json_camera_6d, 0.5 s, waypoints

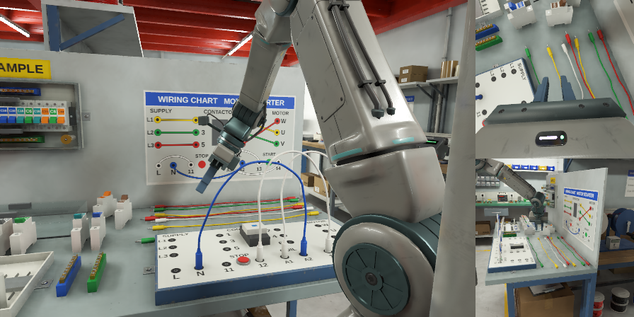R -91 71 740, -54 84 10, -1 -13 99, 24. Base. Camera 292, 2 -99 -14
{"arm": {"position": [-0.091, 0.071, 0.740], "rotation": [-0.842, -0.535, -0.072, -0.005, -0.126, 0.992], "gripper": 0.024}, "base": [0.000, 0.000, 0.000]}

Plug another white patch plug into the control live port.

{"arm": {"position": [-0.159, 0.106, 0.792], "rotation": [-0.545, -0.796, -0.265, -0.274, -0.130, 0.953], "gripper": 0.024}, "base": [0.000, 0.000, -0.001]}
